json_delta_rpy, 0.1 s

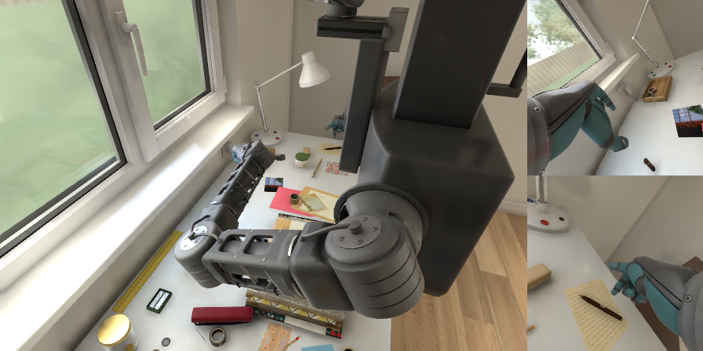R 249 -792 809, 4 -4 -100, 53 -84 6, 0, tips 52 87 91, 15 61 128, 6 43 78, -10 40 66. L 482 -266 908, 28 -26 -92, -67 63 -38, 40, tips 15 -9 124, 15 -84 125, 6 -43 74, -10 -40 66. Base. Camera 69 525 1503, 32 -75 -58, -92 -39 -1

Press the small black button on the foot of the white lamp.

{"right": {"position": {"x": 12.7, "y": -1.6, "z": 5.9}, "rotation": {"roll": -0.7, "pitch": 0.2, "yaw": 0.0}, "thumb": {"thumb_x": 2.0, "thumb_y": 1.0, "thumb_z": 1.0}, "middle": {"middle_x": 0.0, "middle_y": 0.4, "middle_z": -1.1}}}
